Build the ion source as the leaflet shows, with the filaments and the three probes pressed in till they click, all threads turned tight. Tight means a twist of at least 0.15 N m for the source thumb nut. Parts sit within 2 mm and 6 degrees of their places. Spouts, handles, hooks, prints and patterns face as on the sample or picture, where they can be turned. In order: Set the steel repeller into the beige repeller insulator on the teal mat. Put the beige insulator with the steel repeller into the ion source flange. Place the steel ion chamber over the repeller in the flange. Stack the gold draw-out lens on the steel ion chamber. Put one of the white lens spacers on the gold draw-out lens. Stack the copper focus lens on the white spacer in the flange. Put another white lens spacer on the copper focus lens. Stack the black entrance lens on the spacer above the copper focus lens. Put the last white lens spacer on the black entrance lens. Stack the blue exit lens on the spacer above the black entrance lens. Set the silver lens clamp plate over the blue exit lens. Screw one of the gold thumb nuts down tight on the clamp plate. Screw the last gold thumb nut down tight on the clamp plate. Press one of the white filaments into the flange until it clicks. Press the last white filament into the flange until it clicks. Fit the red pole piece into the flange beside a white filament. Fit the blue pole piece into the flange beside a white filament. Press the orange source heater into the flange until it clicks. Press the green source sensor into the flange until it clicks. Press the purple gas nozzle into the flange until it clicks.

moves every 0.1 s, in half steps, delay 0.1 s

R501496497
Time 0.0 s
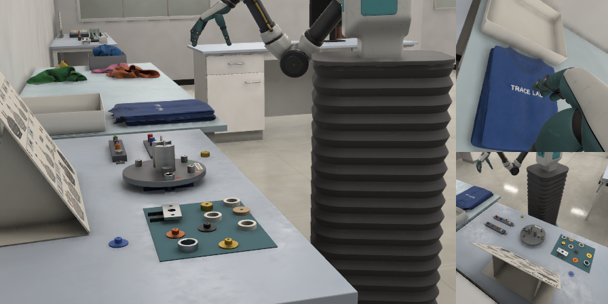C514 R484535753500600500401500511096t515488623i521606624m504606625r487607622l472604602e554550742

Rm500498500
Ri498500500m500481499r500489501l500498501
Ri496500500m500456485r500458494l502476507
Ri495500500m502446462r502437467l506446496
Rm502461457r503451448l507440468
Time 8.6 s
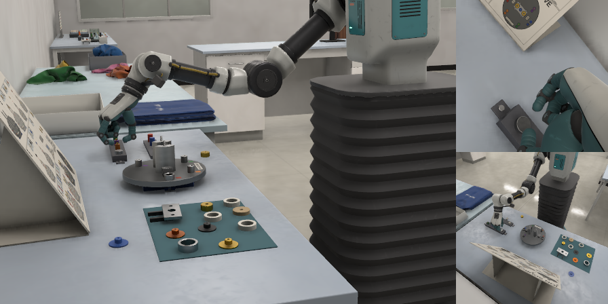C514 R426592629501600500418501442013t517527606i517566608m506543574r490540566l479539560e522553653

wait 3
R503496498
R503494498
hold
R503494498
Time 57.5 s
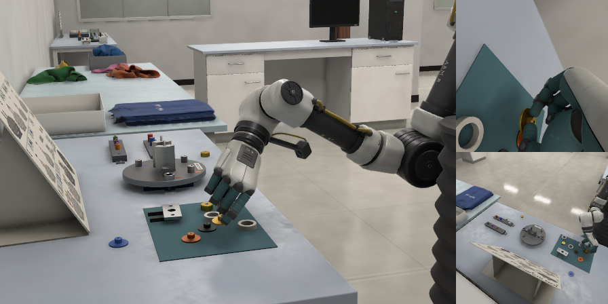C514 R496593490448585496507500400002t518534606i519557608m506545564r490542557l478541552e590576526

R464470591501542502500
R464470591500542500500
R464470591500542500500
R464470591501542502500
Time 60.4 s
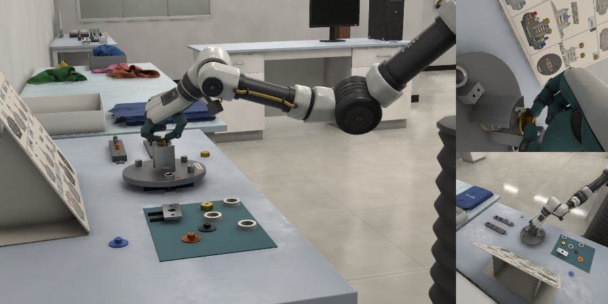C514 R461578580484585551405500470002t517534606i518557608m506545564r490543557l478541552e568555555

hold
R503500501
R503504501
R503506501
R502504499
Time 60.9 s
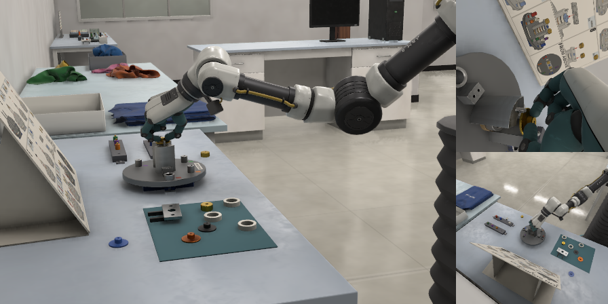C514 R461578580484585551405500470002t517534606i518557608m506545564r490543557l478541552e568555555

R502502499
hold
hold
hold
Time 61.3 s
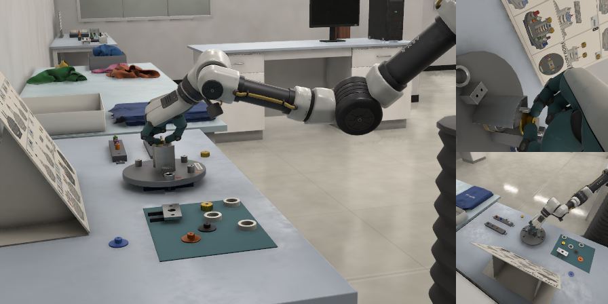C514 R461580580484585551405500470002t517534606i518557608m506545564r490543557l478541552e568555555

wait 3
R504496500
Rt501502499i501496498m500500501r500499501
hold
hold
R502510499
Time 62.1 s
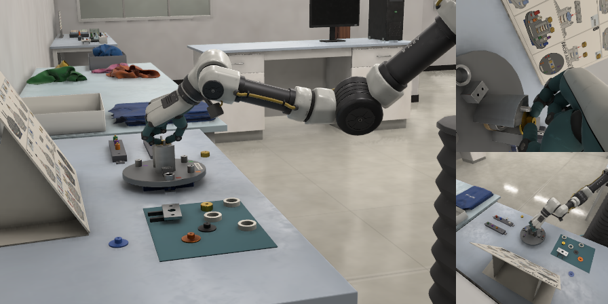C514 R461580580484585551405500470002t518534606i519557608m506545565r490542558l478541552e568555555

R502524499
R503536498
R503536498
R503528498
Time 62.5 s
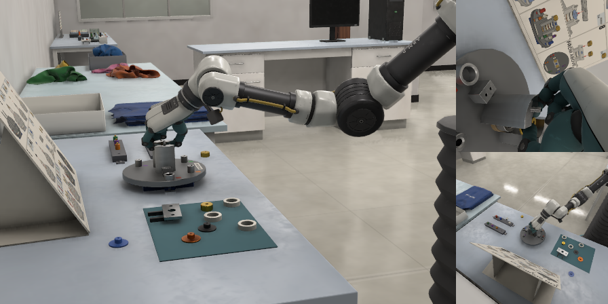C514 R461584580484585551405500470002t518534606i519557608m506545565r490542558l478541552e569556554

R502518499
hold
R503500498t500503499
Rt500502499
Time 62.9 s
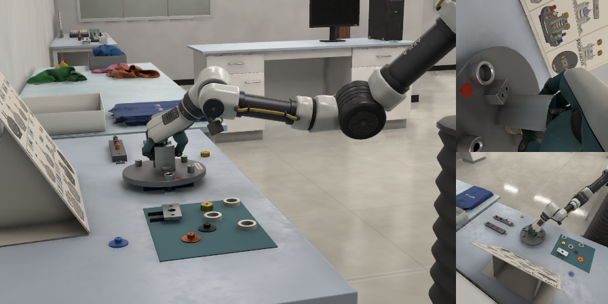C514 R461589580484585551405500470002t518534607i519557608m506545565r490542558l478541552e569557553

hold
Rt500503498i501495497
Rt500502499i500498499
Rt500500501i500500501
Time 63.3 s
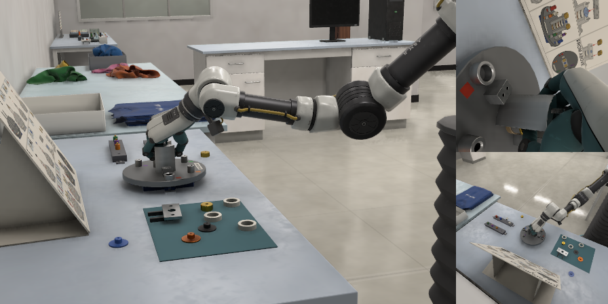C514 R461589580484585551405500470002t518534607i519557608m506545565r490542558l478541552e569557553

Rt500498500i500502500
R502496499t500495501i500505500
Rt499489499i498513499m500500502r500500502l500500502
Rt499486500i498516499m500501504r500499505
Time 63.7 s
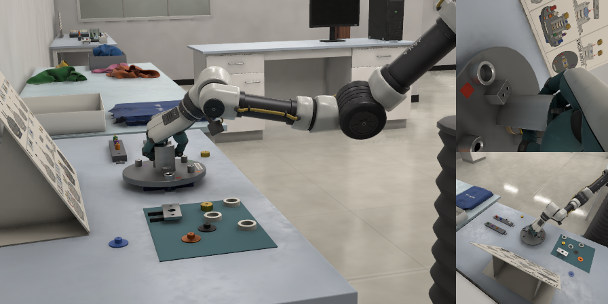C514 R461589580485585551405500470005t518531607i519559608m506545565r490542558l478541552e569557553

Rt499490499i498510500m500499508l501497503
Rt500498500m500499505r500499505l501498503
Rm500499504r500499503l501499503
Rt500502500r500500502l500500502
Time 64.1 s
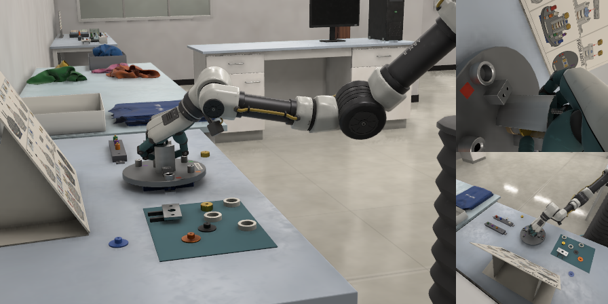C514 R461589580484585551405500470025t516519606i516573607m506544572r490541563l479539556e569557553

R502488499r500500501l500500502
R502476499
R502460499l500500502
R503448498
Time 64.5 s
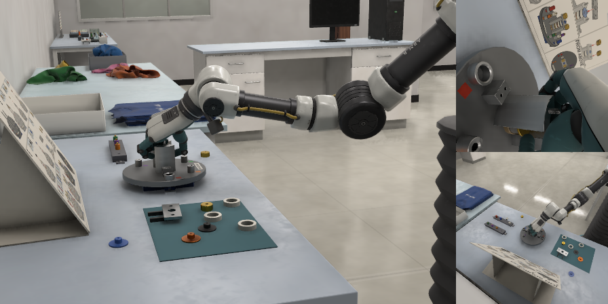C514 R461588580484585551405500470023t517521606i516573607m506544574r490540566l479539558e569557553

R503436498500504500500
R502430496500512500500
R507438484500524500500
R517460462502532499500
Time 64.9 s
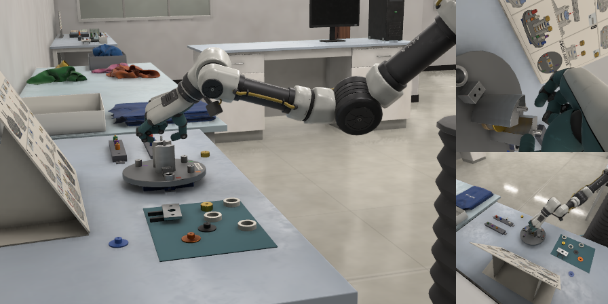C514 R461577580486585551404500473022t516521606i516573607m506544574r490540566l479539560e567555554

R529490436502538499500
R538512419504540500500
R543526412504540500500
R546532410503540498500
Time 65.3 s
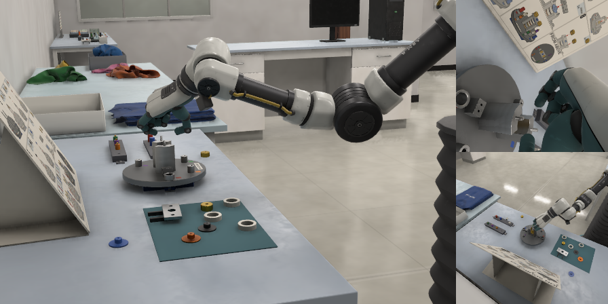C514 R465573572497584553400500493022t516521606i516573607m506544574r490540566l479539560e565558543

R545532411502540499500
R545532411503540498500
R545532411504538500500
R545532411503538498500
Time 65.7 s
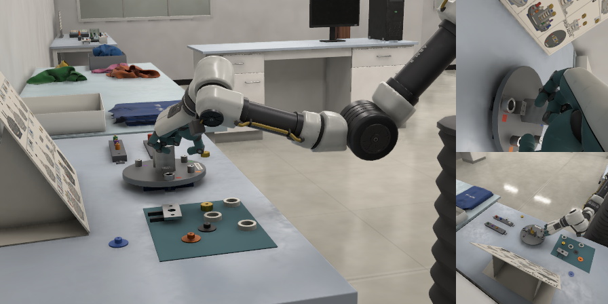C514 R475581553513583554403501523022t516521606i516573607m506544574r490540566l479539560e568562525

R546532412503540498500
R546530412502540499500
R546532412503540501500
R546532412502540499500
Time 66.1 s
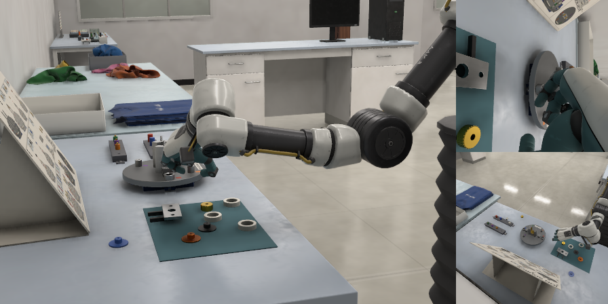C514 R484587536528582550412501548022t516521606i516573607m506544574r490540566l479539560e569562510

R541530417503538498500
R538526426503532498500
R527518447502522499500
R517508474500512500500
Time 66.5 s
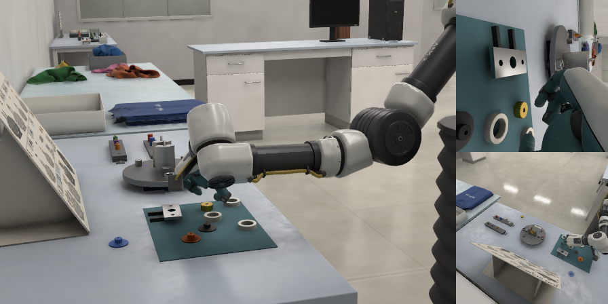C514 R492594519540581543426500568022t516521606i516573607m506544574r490540566l479539560e569558499

hold
hold
R502496499
R501498497
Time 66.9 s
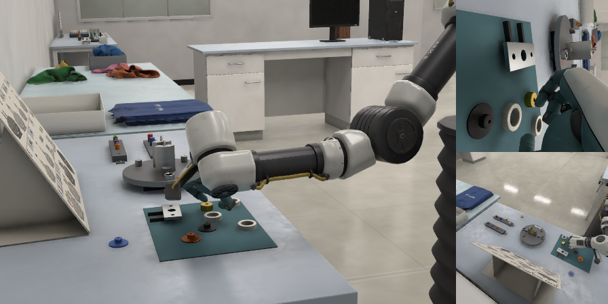C514 R494595516542581541430500572022t516521606i516573607m506544574r490540566l479539560e569557497

R501506497
R501514497
R502518499
R502520499
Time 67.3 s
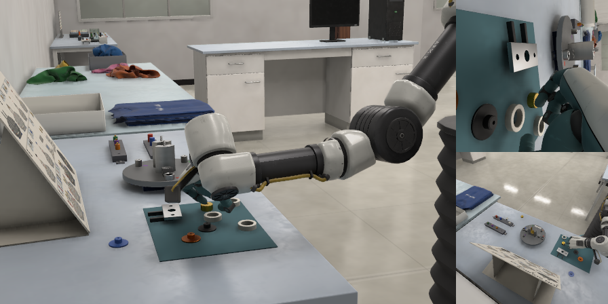C514 R494597516542581541430500571022t516521606i516573607m506544574r490540566l479539560e568557497

R502518499
R503516498
R503508498
hold
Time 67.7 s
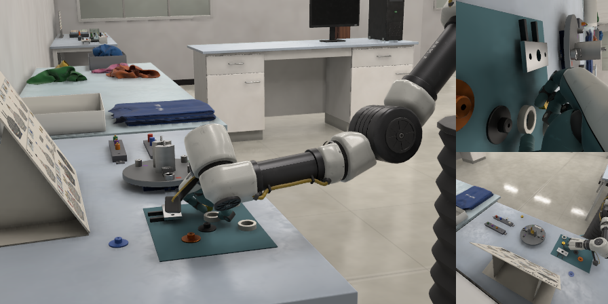C514 R494601516542581541430500571022t516521606i516573607m506544574r490540566l479539560e568557497

hold
hold
Rt501505500i501495500
hold
Ri501495500
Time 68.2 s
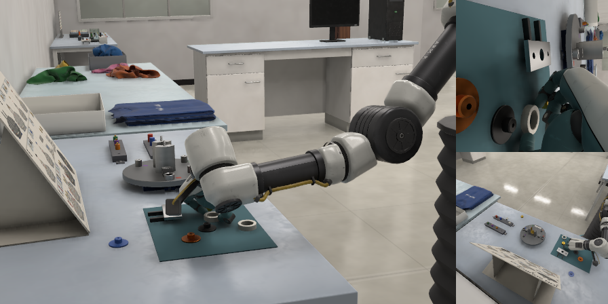C514 R494602516542581541430500571019t517523606i517571608m506544574r490540566l479539560e568557497

Rt500499500i500499500
R502498499t500501499i500497499m500500499r500500499l500501498
Rt500504499i501495498m500500497r500500497l501500497
Rt500505499l501501497
Rt500506498i501494498m500500497r500500497l501501497
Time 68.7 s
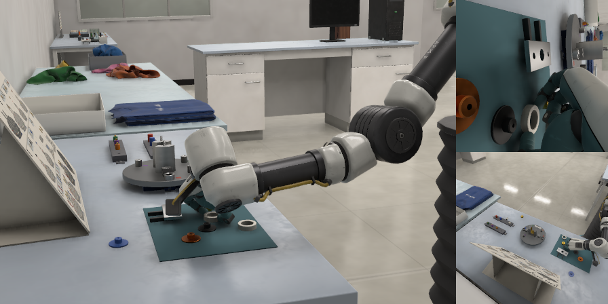C514 R494602516542581541430500571018t517524606i517569607m506544573r490540564l479539558e568557497

R502496499m500500497r500500497
Rm500500497r500500497l500500498
R502492499t501504499i501496499m500500497r500500497l500500498
R502490499t500502500i500497500m500500497l500500498
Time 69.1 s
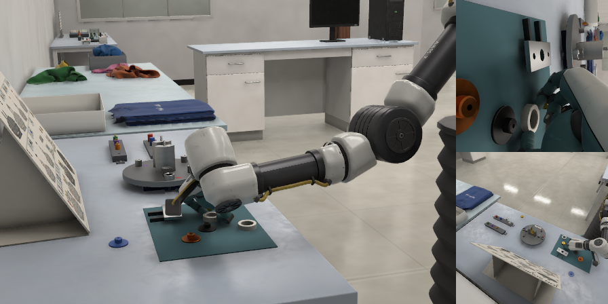C514 R494602516542581541430500571016t517525606i517569607m506544569r490540560l479540555e568557497

R502482499500498500500m500501498r499501499l500501499
R503472498500494500500i500497499r499502500
R503454498500486500500m500500501l500500501
R503434501500476500500r500501501
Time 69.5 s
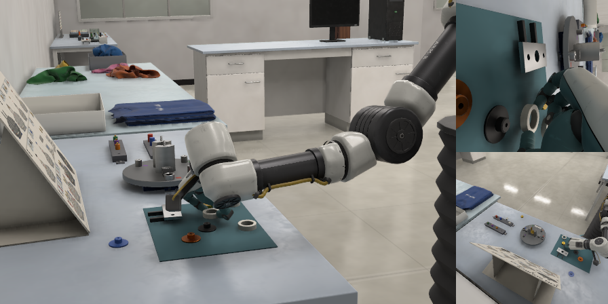C514 R494599516541581542429500570017t517525606i517569608m506545566r490541559l479541553e569558497

R497424514500466500500
R488432535500460500500
R475448559500458500500
R464462577501458502500
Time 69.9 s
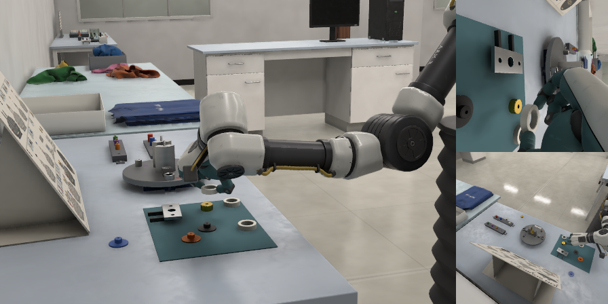C514 R492587519532581549416501555017t517524607i517569608m506544567r490542560l478540554e573562498

R460472585501458502500t501503499i501496499
R461474586500458500500t501504499i501495498m500500499r500500499l500500499
R462474588502458499500m500500498r500501498l500501498
R462472588501458502500t500505499i501494498m500500497r500501497
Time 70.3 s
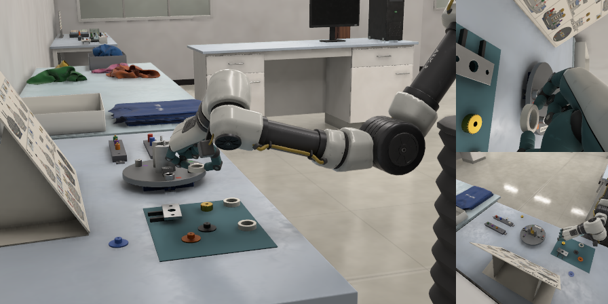C514 R484581535517581556404501529017t517524606i517569608m506544567r490542559l478540554e573565511

R460474589501458502500t500505498m500501498l500501498
R460474589500458500500m500501498
R460474589500458500500
R462472588498458501500
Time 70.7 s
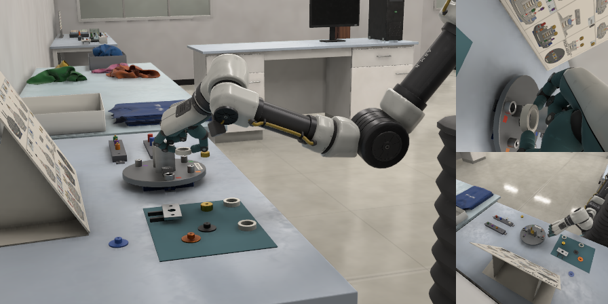C514 R476577550503581559400500505017t517524606i517568608m506545564r490543557l478542551e572565529

R460472589499458503500
R460472589499458503500
R464482584500460500500
R468496575500464500500
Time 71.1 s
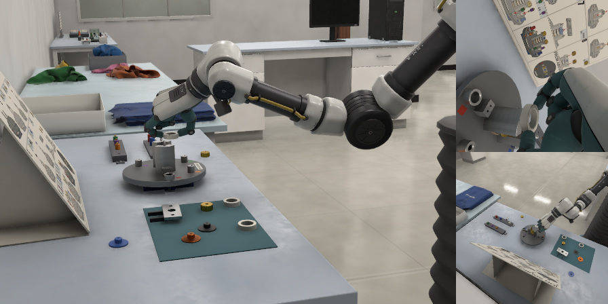C514 R466573570485581557404500473017t517525606i517568608m506545563r490543557l478542551e570560549

R477518555498472501500
R488536530
R495536512
R500522500t500503499i500496498
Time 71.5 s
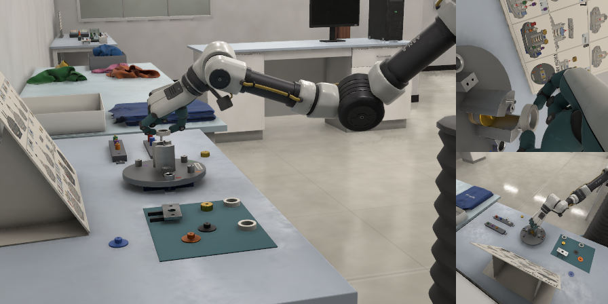C514 R461574581475581553410500456017t517525606i517568608m506545563r490543557l478542551e570554560

Rt500502500i500498499m500499501r500500501l501500501
Rm500499503r500499502l501499502
Rm500499503r500499502l501499502
Rm500500503r500499502l500499502
